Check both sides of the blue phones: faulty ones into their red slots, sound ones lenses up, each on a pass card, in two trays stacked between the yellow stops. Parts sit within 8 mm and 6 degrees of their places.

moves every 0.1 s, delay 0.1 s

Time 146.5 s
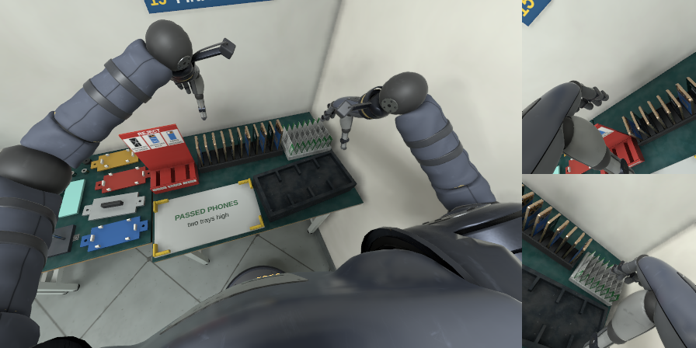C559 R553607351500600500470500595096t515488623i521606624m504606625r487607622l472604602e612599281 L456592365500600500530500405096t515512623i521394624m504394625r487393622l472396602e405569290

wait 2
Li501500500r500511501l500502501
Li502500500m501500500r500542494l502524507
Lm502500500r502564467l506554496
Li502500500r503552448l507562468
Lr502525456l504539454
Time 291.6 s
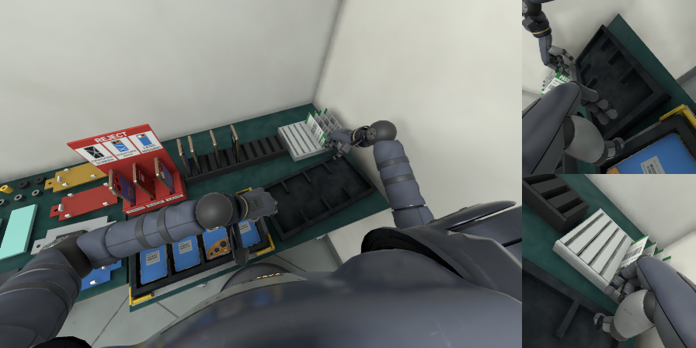C559 R569653367499600499454500589018t515524625i515569626m506544574r490540566l478539559e594619270 L506643300497599513409503459027t515474625i523432625m506432625r490460566l479461560e409609265

R504503502 L559514512490497497500
L555516510492497498500
L545518508495498498500e542504510
L534518506e529498509
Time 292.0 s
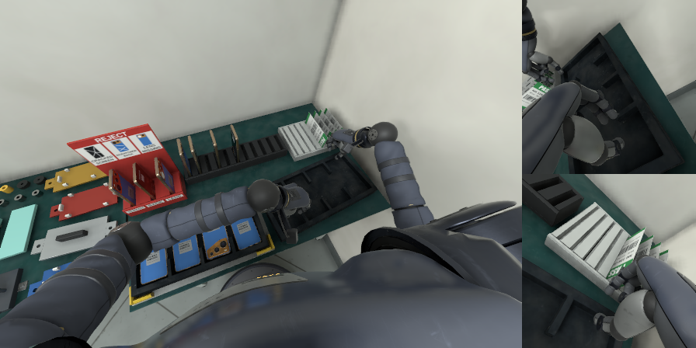C559 R570654367499600500455499589018t515524625i515569626m506544574r490540566l478539559e593619270 L529650304499600500411499455027t515474625i523432625m506432625r490460566l479461560e431612272

L520513505500500499500e517497507
L510507503
L504503500
hold
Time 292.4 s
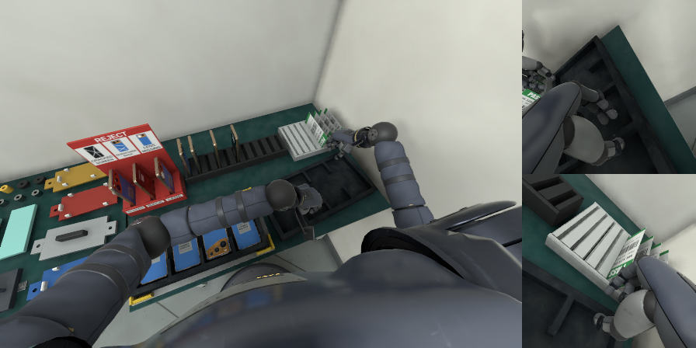C559 R570654367499600500455499589018t515524625i515569626m506544574r490540566l478539559e594619270 L536653306500600500411500455027t515474625i523432625m506432625r490460566l479461560e437611274

L500500500
hold
L499501500
R500503500 L499503500
R499507500 L499507500
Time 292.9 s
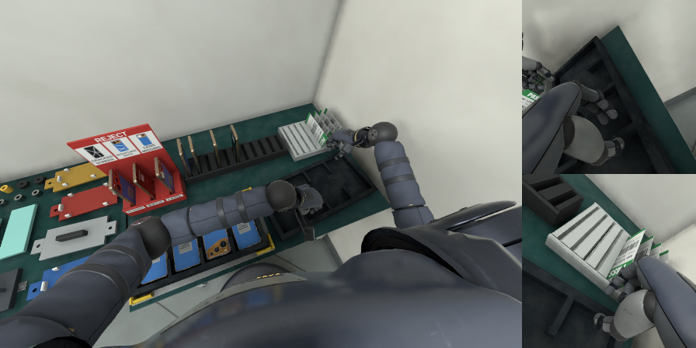C559 R570654367499600500455499589018t515524625i515569626m506544574r490540566l478539559e594619270 L536654306500600500411500455027t515474625i523432625m506432625r490460566l479461560e437611274

R499514499499499499500 L499514500
R500519499t500504500i500495500 L499519500500499500500t500495500i500504500m500504500
R500516500t500505500i500494500 L500516500
R500510500t500505500i500494500 L500510499t500495500i500504500m500504500
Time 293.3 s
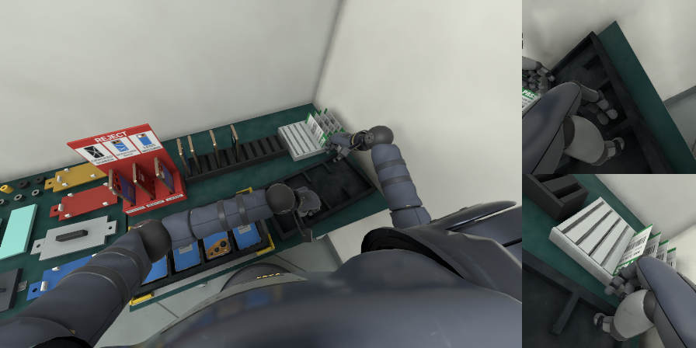C559 R570660367500600499454501589015t515526625i515567626m506544574r490540566l478539559e592620269 L536660306500600500411500454023t515472625i523434625m506434625r490460566l479461560e437613272

R500504500t500505500i500493500 L500504500t500495500i500505500m500505500
Rt500505500i500494500 Lt499495500
Rt500504500i501493500 Lt499495500i500505500m501505500
Ri501494500 Lt500495500i500505500m501505500
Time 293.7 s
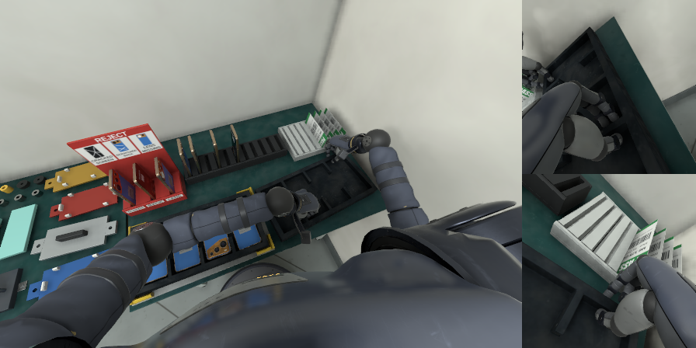C559 R570662367500600500454500589006t515531625i515560626m506544574r490540566l478539559e592620269 L536662306500600500411500454012t515466625i523439625m506439625r490460566l479461560e437614271

Rt501504499i501494498m500500499r500500499 Lt500495500i500505500m500505500
Rt501505498m500500497r500500497l501500498 Lt500499499i500503500m500501500
Lt500494498m499502499r500500499l500500499
Rm500500497r500500497l501500497 Li500501499r500500497l500500498
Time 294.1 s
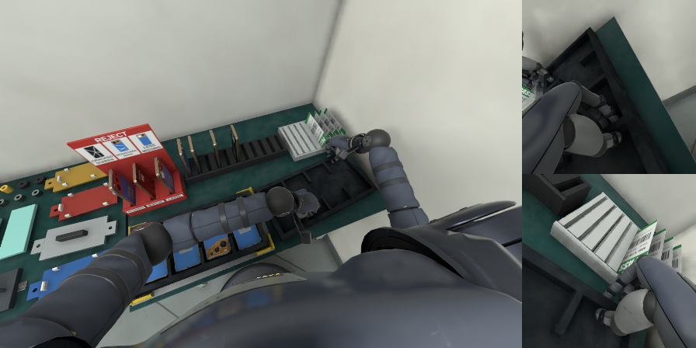C559 R570662367500600500454500589005t515531624i516559626m506544572r490540564l479539558e592620269 L536662306500600500411500454008t515466625i524442626m506442626r490460566l479461560e437614271

Rt500504499m500500497r500501498 Lt500492498i500502499m500503499l500500497
Rm500500497r500501498l500501498 Lr500500497
Ll500499498
R500497500 L500497499
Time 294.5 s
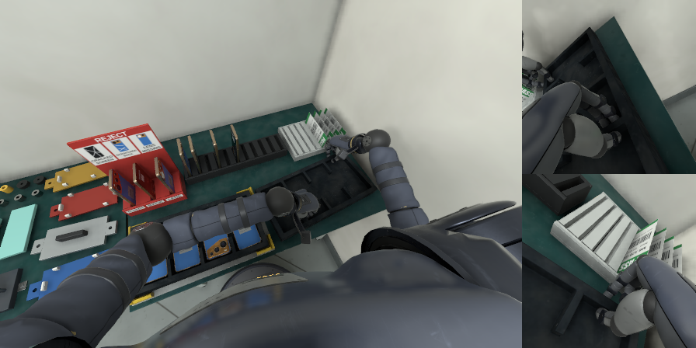C559 R570662367500600500454501589005t515531624i516559626m506544569r490541562l479540556e592620269 L536662306500600500411500454007t515464625i524442626m507442626r491460563l479461557e437614271

R500493500 L500493499i499503499r499499498l500499498
R500485500 L500486500
R500478500 L500479500
R500472500 L500471500
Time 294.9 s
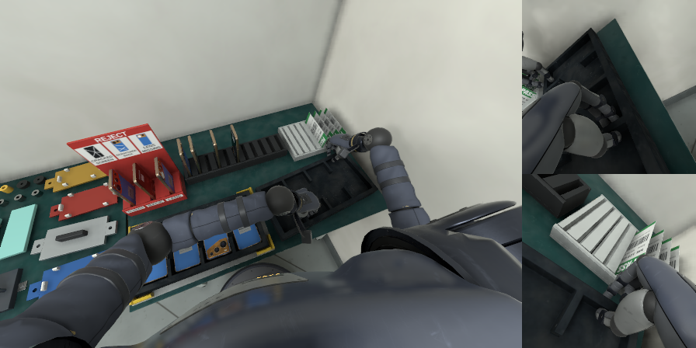C559 R570657367500600500454500589005t515531624i516558626m506544569r490541561l479540555e594619270 L536658306500600500411500454007t515464625i524442626m507442626r490459561l478460555e437612273

R499467500e504496506 L499467499e496484516
R496469498 L495469498e491479520
R490474496500501500500 L489475496e486484514
R478482490 L476483491500501500500
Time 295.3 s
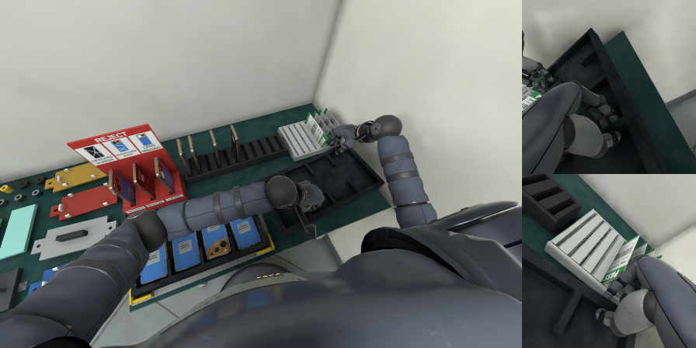C559 R569645367500600500454500589005t515531624i516558626m506544569r490541561l479540555e595618272 L534645305500600500411500454007t515464625i524442626m507442626r490459560l478460555e433606279

R466490484500501500500 L463490485500502500500t502494498
R455497479500502500500 L452497481
R450500477500502500500 L447501479499502500500e450502476
R450502477500502500500 L447503479499502500500e449500471
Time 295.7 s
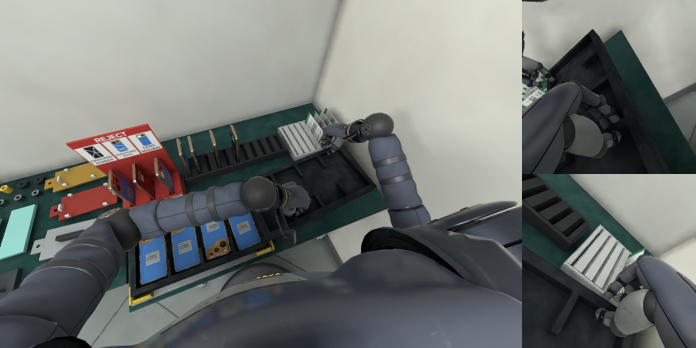C559 R554641360500600500457500590005t515531624i516558626m506544569r490541561l479540555e589622268 L518641299500600501410501456007t515464624i524442626m507442626r490459560l478460555e415606272

R452503477 L449503479500502501500
R452503477500501500500 L448503479500502501500
R451503477500502500500 L447503479499502500500
R451502477500502500500e467512491 L447503479499502500500
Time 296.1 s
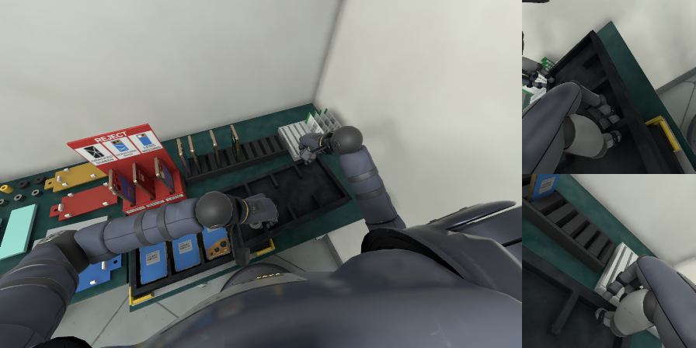C559 R533643349500600500459500591005t515531624i516558626m506544569r490541561l479540555e578627265 L495643290500600501409500459007t515464624i524442626m507441626r490459560l478460555e393602258

R452502477500502500500 L448503479500502500500
R452503477 L447503479500502501500
R451503477500502500500e482504502 L446503479499502501500
R449502477e491500512 L445503478499502500500
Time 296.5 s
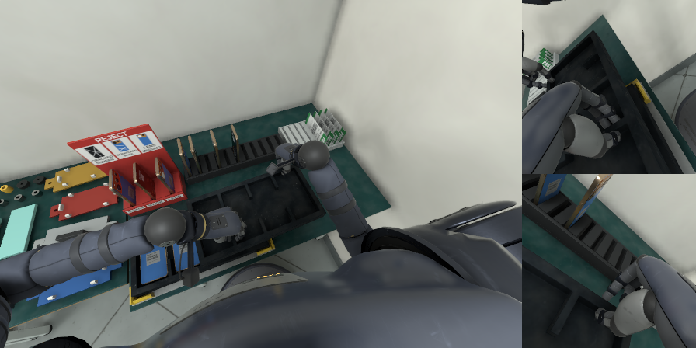C559 R512644339500600500461500592005t516530624i516558625m506544569r490541561l479540555e566631262 L473644281500600501408500461007t515464624i524442626m507441626r490459560l478460555e375589239

R450503477499502500500e490499516 L445503479500502500500t501495499i499504499m499504498
R452503478e488499520 L448503479
R455503479500501500500e489498524 L451503481499501501500
R459504482500501500500e489496525 L455504482499502500500
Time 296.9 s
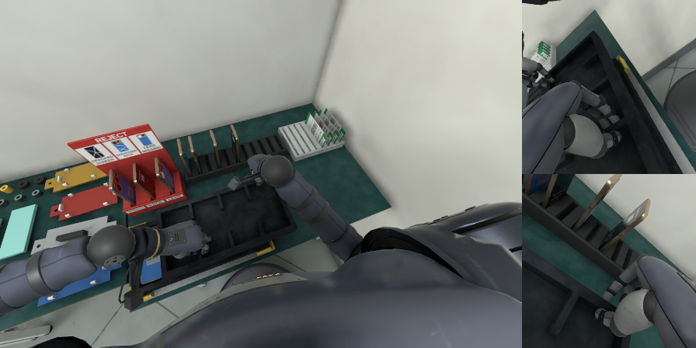C559 R490645329500600500463500593006t516530625i516558625m506544569r490541561l479540555e561630270 L450645272500600501407501463007t515464625i524442626m506442626r490459560l478460555e365572218

R464506484e487496522 L460505485
R472506488500501500500e485498513 L469505487
R479505491e486500504 L477504490
R487503495 L486503493
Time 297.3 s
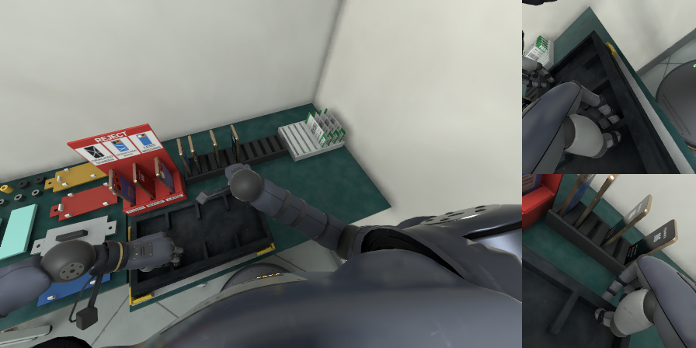C559 R476646322500600500465500594006t516530625i516557625m506544569r490541561l479540555e555629276 L435647266501600500406501465007t514464625i523442626m506441626r490459560l478460555e364562207

R494502498 L492502496
R499502501499500500500 L497501499500500501500
R501502502 L499500500
hold
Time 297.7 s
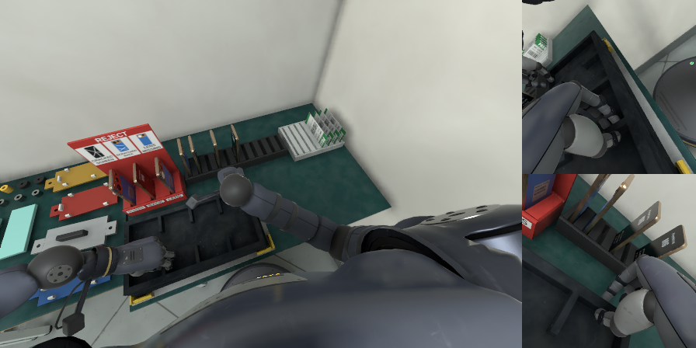C559 R473647321500600500465500594006t516530625i516557625m506544569r490541561l479540555e553629275 L432648264500600500406500465007t514464625i523442626m506441626r490459560l478460555e364561206

hold
R501502502 L500501499
R500503502499499499500 L500502499499499499500
R499504503499498499500 L501503499
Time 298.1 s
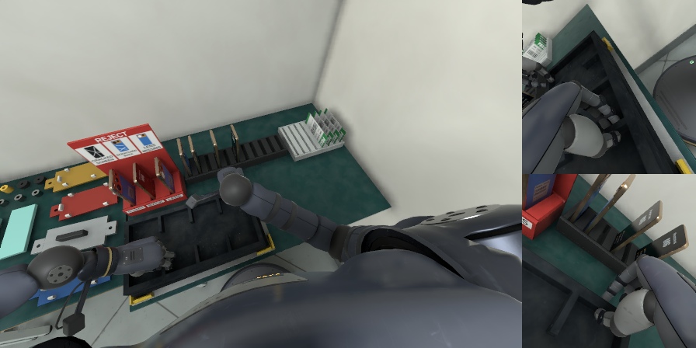C559 R472648321500600499464501593006t516530625i516557625m506544569r490541561l479540555e552629276 L431648264501600500407501464007t514464625i523442626m506441626r490459560l478460555e364561206

R500505503 L501504499499499499500
R501506502 L500505499
R502506501500500499500t499504499i500498500 L500504499t501496499i500503499m500503499
Rt500502500i500499500 Lt500499500i500501500m500501500
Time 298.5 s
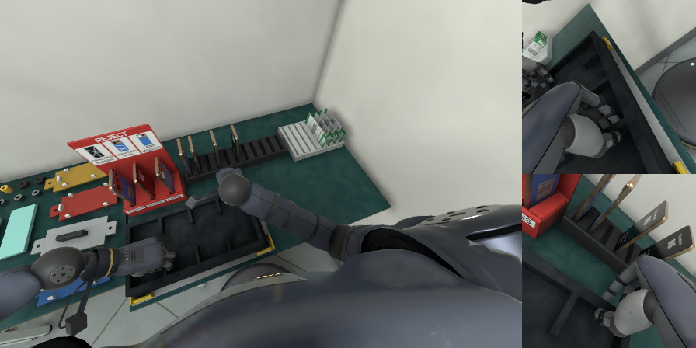C559 R471649321501600499463501593006t516530625i516557625m506544569r490541561l479540555e552629276 L432650264502600499407501463007t514463625i524442626m506441626r490459560l478460555e364561206

Rt500499500i500501500 Lt500501500i500499500m500499500
Rt500498500i500502500 Lt500502500i500498500m500498500
Rt500497500i500504500 Lt500504500i500497500m500497500
Rt499496500i499505500 Lt500505500i500496500m500496500
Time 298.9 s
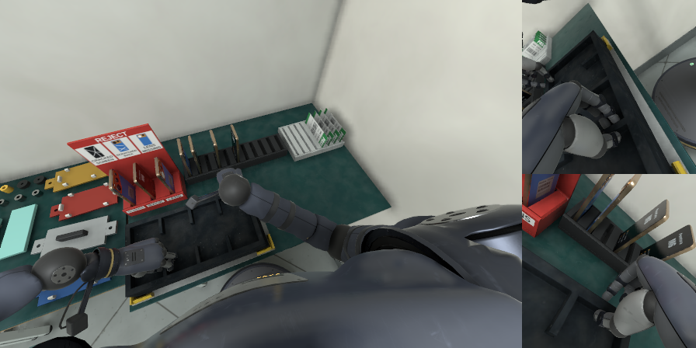C559 R472650322501600499463501593009t516528625i516559626m506544569r490541561l479540555e553629276 L432650264502600499407501463011t514466625i524440626m506439626r490459560l478460555e364561206

Rt499493500i499510500m500500502r500500502l500500502 Lt501509500i500492500m500492500r500500502l500500502
Rt499497500i499509500 Lr500500503
Rm500500502 Lm500496500r500499503
Rm500500502r500500502l500500502 Lr500500502l500500502
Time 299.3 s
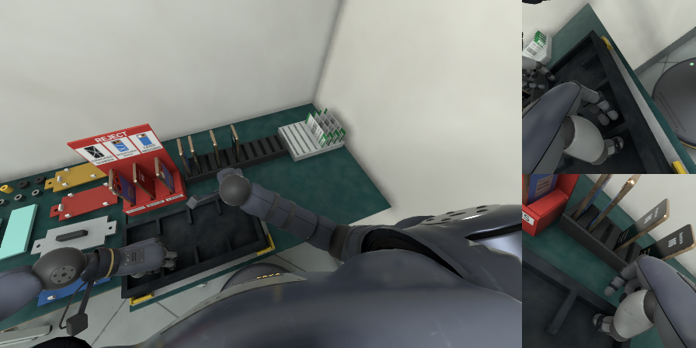C559 R472650322501600499463501593019t515523625i515569626m506544570r490541563l479540557e553629276 L432650264502600499407501463027t515474625i524432626m506432626r490459563l478460557e364561206

R500499500m500500502r500500502 Lr500500502
R500496500m500500502r500500502 L500496500
R501492501m500500502r500500502l500499501 L499491500r500500502
R504485502499498499500 L496482501501500500500l501501501
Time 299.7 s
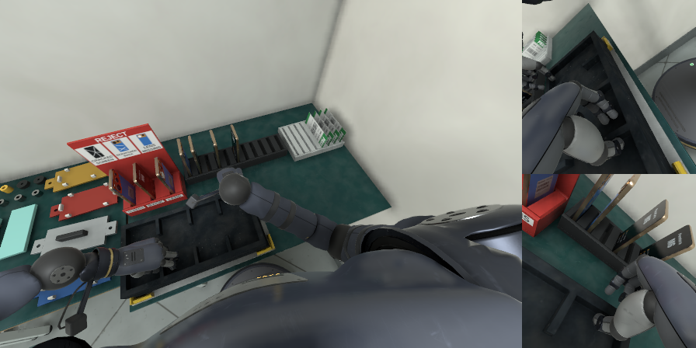C559 R472648322501600499463501593019t515523625i515570626m506544573r490541565l478540559e552629276 L431648264502600499407501463027t515474625i524432626m506432626r490459565l478460558e364560205

R509479506497495498500t500506500i500495500m500500502e502495516 L490473503501502499500t500503500i500497500m500497500r500501501
R523479516494489497500t500507500i500494500e519487534 L475469506502504497500t500511500i500489500m500489500
R537484525491483495500t500507500i500494500e534481541 L461470510502506495500t500519500i500481500m500481500
R548490532488478493500t500502499i500498499 L449471514503508494500t500525499i500476499m500476499l500500501
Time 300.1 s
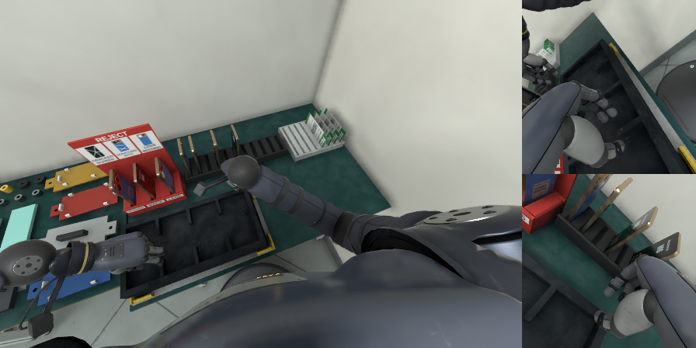C559 R481640328507599492450510586010t515529625i515565626m507544574r490540566l478539559e560624288 L422636266505600502405506468047t515484625i524422626m506422626r490460566l479461559e365552199

R553494535488475494500t500505499i501494499m500500498r500500498l501500499 L441471517504509493500t500522499i500479499m500479499
R554496536489474496500t499503500i500497500m499500500r500499500l501500500 L438471517504508493500
R554496535490473497500t500504499i500496499m500500499r500500499 L440472516503507495500t500506500
R557496535493472499500t500503499i500497499m500500498r500500498l500500498 L444475514501504497500
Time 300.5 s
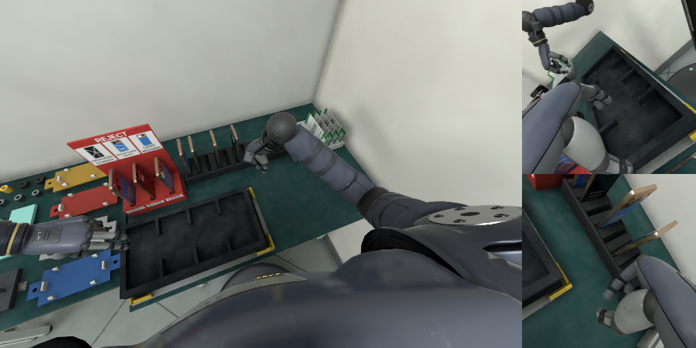C559 R505638342520596481423527558004t515533624i516560625m506544574r490540566l479539559e577614299 L397624273515599506403516480089t515505624i524401625m506401625r490460566l478461560e365550197

R559496536496472501500t500499500i500501500m500500501r500500501l500500501 L450478513
R559497535499473502500t500498501i500502501m500500501r500500501 L465484509
R556497533502473503500 L481492505
R552498533505474504500 L493498502
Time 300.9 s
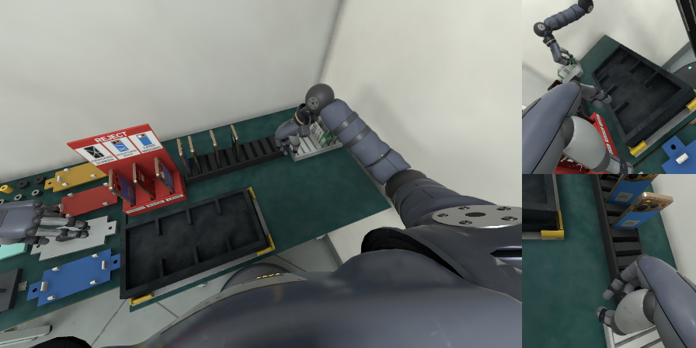C559 R529637358524596488406526523005t515533624i516561625m506544574r490540566l479539560e591603303 L381616277517598506403518481089t515505624i524401625m506401625r490460566l478461560e364552200

R547499535508474504500 L498499500
R541502539511474504500 L499500500
R535505543513474503500e496491512
R530507546514475502500e487494516
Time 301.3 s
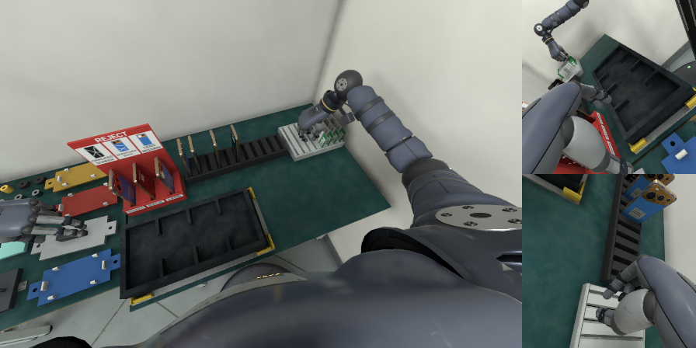C559 R547637376518598511402520490005t515532625i516561625m506544574r490540566l479539560e594597307 L381616277516598506403517481089t515505624i524401625m506401625r490460566l478461560e364552200

R526508547514476502500
R524508546511481502500
R522507542508488501500
R515505529504494500500
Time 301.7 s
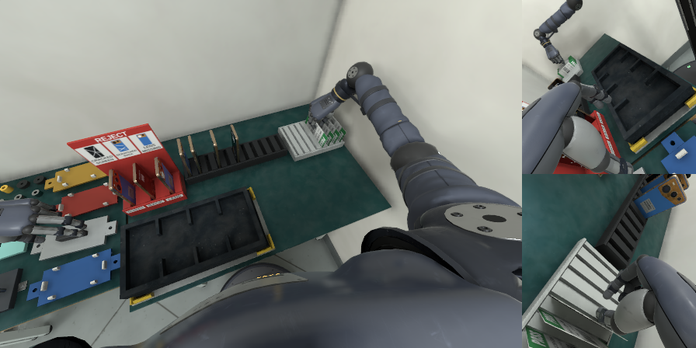C559 R558641396509595530408520467005t515532625i516561625m506544574r490540566l479539560e586591316 L381616277516599506403517481089t515505624i524401625m506401625r490460566l478461560e364552200

R508503515502497499500
R503501505
R501500501
hold
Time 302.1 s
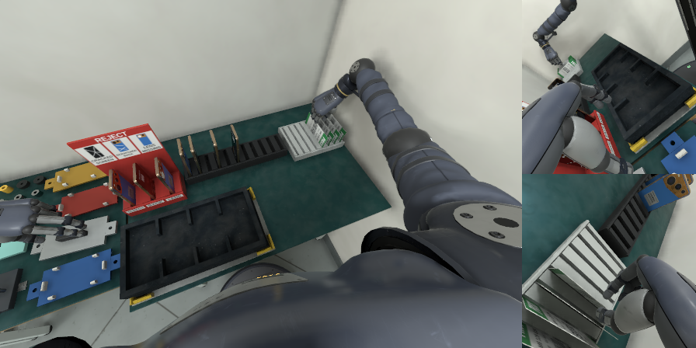C559 R560641400509594532409521465005t515532625i516561625m506544574r490540566l479539560e583588320 L381616277516599506403517481089t515505624i524401625m506401625r490460566l478461560e364552200

hold
L501509495499499501500
L501521489499497503500
L502536481498494506500
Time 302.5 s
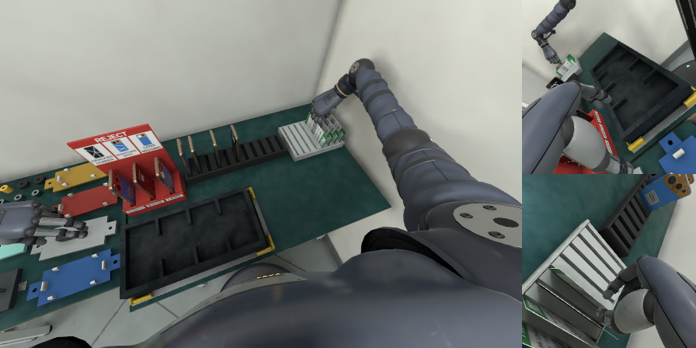C559 R560642400509594532409521465005t515532625i516561625m506544574r490540566l479539560e583588319 L381621275514599505403515479089t515505624i524401625m506401625r490460566l478461560e364551199

L504547475497492508500
L504550474496492508500
L504547477497493507500
L504539485498495505500
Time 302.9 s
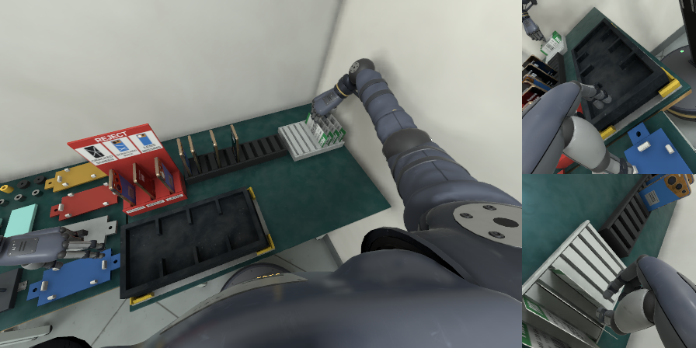C559 R560641400509594532409521465005t515532625i516561625m506544574r490540566l479539560e583588320 L382641265503600501405503468089t515505624i524401625m506401625r490460566l478461560e365550196

L505531492499497503500
L505521498
L506512501
L505505503
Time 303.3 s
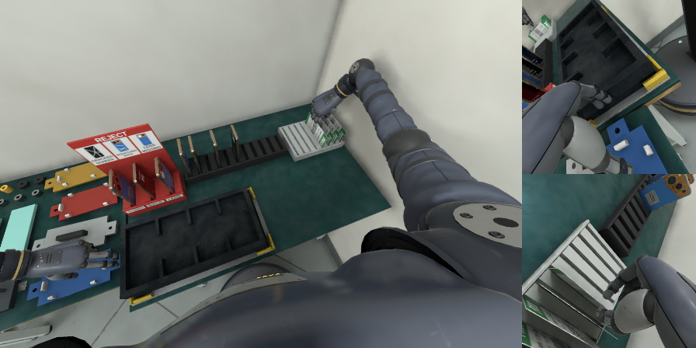C559 R560641400510594532409521465005t515532625i516561625m506544574r490540566l479539560e583588319 L384651263500600500406500465089t515505624i524401625m506401625r490460566l478461560e365552198

L506501502
L506501502
L506500502
L505500502
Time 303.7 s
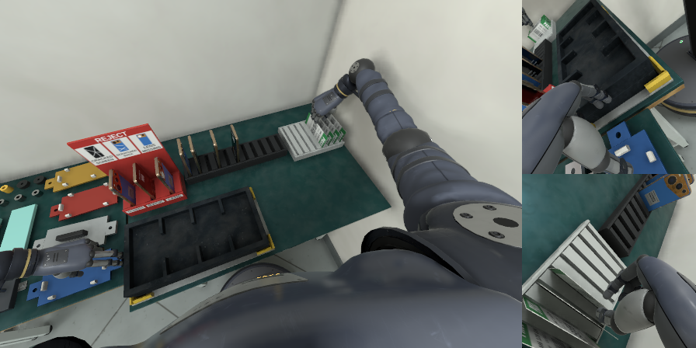C559 R560641400510594532409521465005t515532625i516561625m506544574r490540566l479539560e583588319 L386651264500600500406500465089t515505624i524401625m506401625r490460566l478461560e365553198

L503500501
hold
Lm501500500
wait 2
L500494500
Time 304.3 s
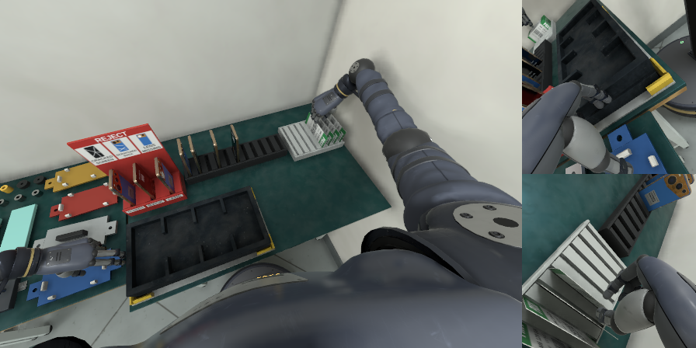C559 R560641400509594532409521465005t515532625i516561625m506544574r490540566l479539560e583588319 L387651264500600500406500465089t515506624i524401625m507401625r490460566l478461560e365553198

L500488500m499500500
L506485502
L514487505
L523493509
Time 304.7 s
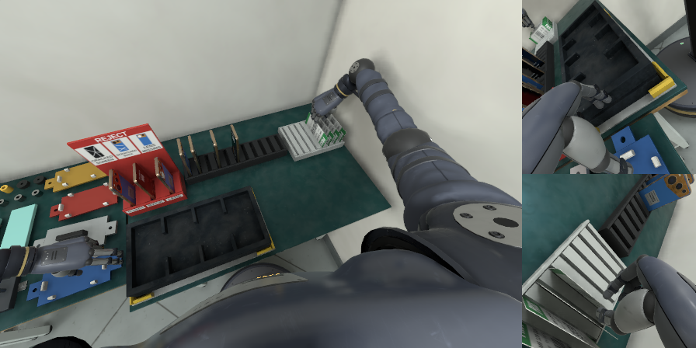C559 R560641400510594532409521465005t515532625i516561625m506544574r490540566l479539560e583588319 L389647265500600500406500465089t515506624i524401625m506401625r490460566l478461560e365551197

L526501510499500500500
L518509507
L507513503
L499513499
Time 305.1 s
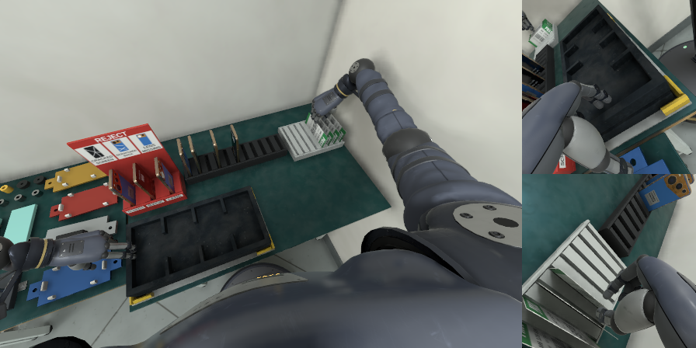C559 R560641400509594532409521465005t515532625i516561625m506544574r490540566l479539560e583588319 L397648268500600499406500465089t515506624i524401625m506401625r490460566l478461560e364555200

L496509498
L495504498
L495501498
L496500498
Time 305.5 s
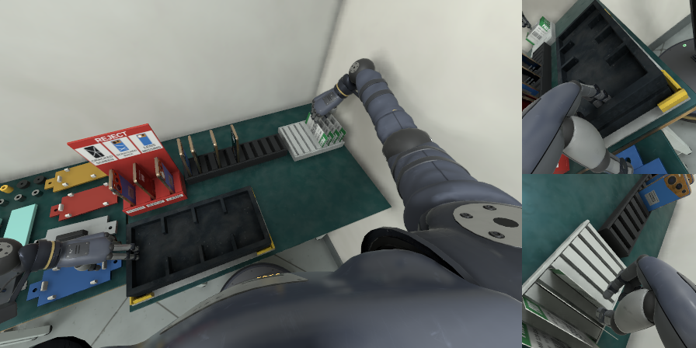C559 R560641400510594532409521465005t515532625i516561625m506544574r490540566l479539560e583588319 L396651267500600499406500466089t515506624i524401625m506401625r490460566l478461560e364555201

L496500499
hold
hold
hold
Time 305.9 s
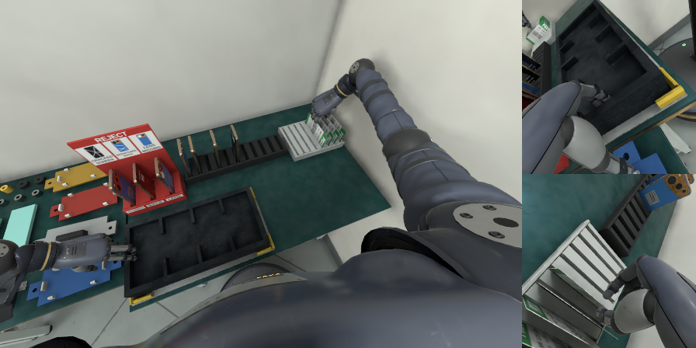C559 R560641400510594532409521465005t515532625i516561625m506544574r490540566l479539560e583588319 L394651267500600499406500465090t515506624i524400625m506401625r490460566l478461560e364555200

L501498500
L501496500
L502491501
L501483502501501499500
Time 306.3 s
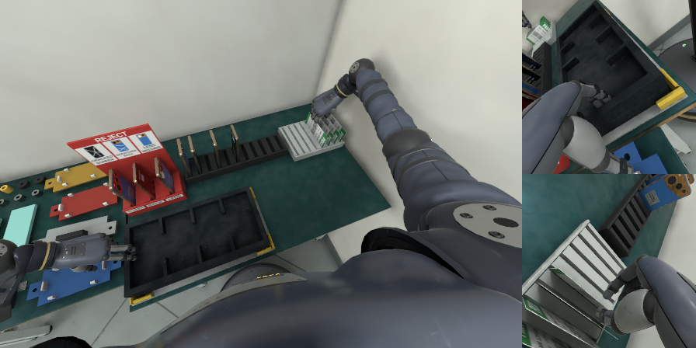C559 R560641400510594532409521465005t515532625i516561625m506544574r490540566l479539560e583588319 L395649267500600499406500465090t515506624i524400625m506401625r490460566l478461560e364554200

L496473504502503497500
L490464506502505495500
L481457512504508493500
L474453516505510491500
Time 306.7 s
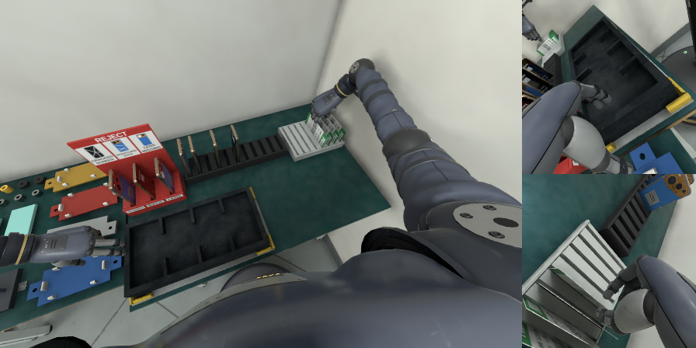C559 R560641400509594532409521465005t515532625i516561625m506544574r490540566l479539560e583588319 L391635270507600503404507473090t515506624i524400625m506401625r490460566l478461560e365551197

L473454517504508491500
L477460515502506494500
L484473511
L491485506500501499500
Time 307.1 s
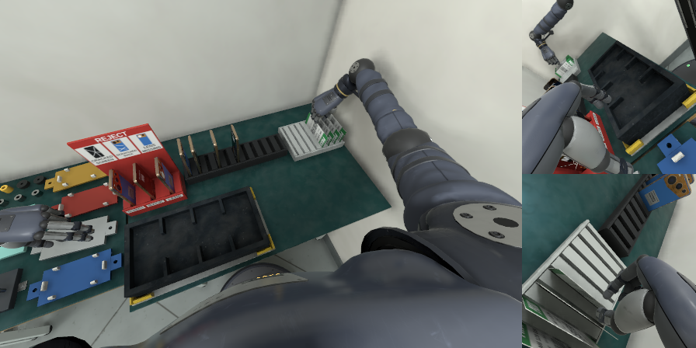C559 R560641400510594532409521465005t515532625i516561625m506544574r490540566l479539560e583588319 L382618276516598506403517482090t515506624i524400625m506401625r490460566l478461560e364552200

L496493502
L499498500
hold
hold
hold
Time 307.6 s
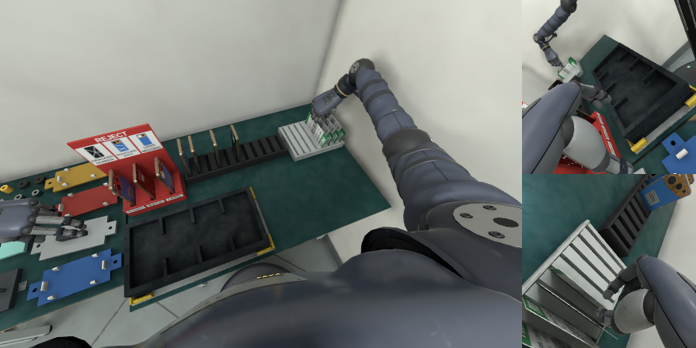C559 R560641400510594532409521465005t515532625i516561625m506544574r490540566l479539560e583588319 L381616277517598506403517482090t515506624i524400625m506401625r490460566l478461560e364552200

R499504501
R498509502
R497514502
R498516502499501500500t500505500i500496500
